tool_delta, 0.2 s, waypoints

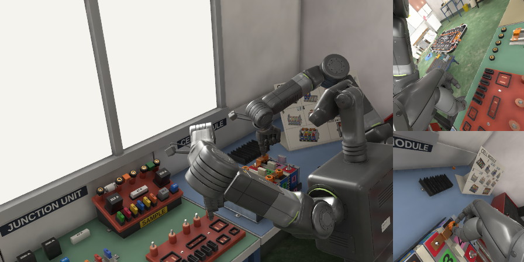R 196 731 1381, 0 100 -1, 42 0 91, 1, tips 16 35 124, 16 59 126, 6 43 75, -10 40 66, -21 39 60. L -20 719 1010, 0 100 0, -17 0 99, 20, tips 15 -22 124, 15 -71 126, 7 -43 74, -10 -40 66, -22 -39 59. Base. Camera 1724, -3 41 91, 100 8 0

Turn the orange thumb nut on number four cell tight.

R501501500500500445499t500500500i500499499m500500500r500500500l500500500 L500500501500500500501t500500500i500500500m500500500r500500500l501500499 B500500500
